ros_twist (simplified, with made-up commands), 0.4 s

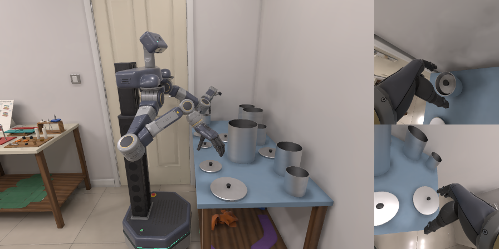R 373 -341 944, 0 0 -100, 94 -34 0, 96, tips 15 -12 123, 21 106 124, 4 106 125, -13 107 122, -28 104 102. L 386 593 880, 0 0 -100, 52 -85 0, 96, tips 15 10 124, 23 -103 125, 6 -105 126, -10 -40 66, -22 -39 60. Base. Camera 324 -1205 1378, -6 94 -33, 100 6 -3

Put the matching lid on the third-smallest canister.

right_twist: {linear: {x: 0.000, y: 0.000, z: 0.000}, angular: {x: 0.00, y: 0.00, z: 0.00}}
right_gripper: {position: 0.096}
right_thumb: {thumb_x: 0.000, thumb_y: 0.000, thumb_z: 0.000}
right_index: {index_x: 0.000, index_y: 0.000, index_z: 0.000}
right_middle: {middle_x: 0.000, middle_y: 0.000, middle_z: 0.000}
right_ring: {ring_x: 0.000, ring_y: 0.000, ring_z: 0.000}
right_little: {little_x: 0.000, little_y: 0.000, little_z: 0.000}
left_twist: {linear: {x: -0.035, y: -0.127, z: -0.014}, angular: {x: 0.00, y: 0.00, z: -0.53}}
left_gripper: {position: 0.061}
left_thumb: {thumb_x: 0.000, thumb_y: -0.033, thumb_z: 0.000}
left_index: {index_x: 0.001, index_y: 0.038, index_z: 0.000}
left_middle: {middle_x: 0.000, middle_y: 0.039, middle_z: -0.001}
left_ring: {ring_x: 0.000, ring_y: 0.000, ring_z: 0.000}
left_little: {little_x: 0.000, little_y: 0.000, little_z: 0.000}
cmd_vel: {linear: {x: 0.000, y: 0.000}, angular: {z: 0.000}}
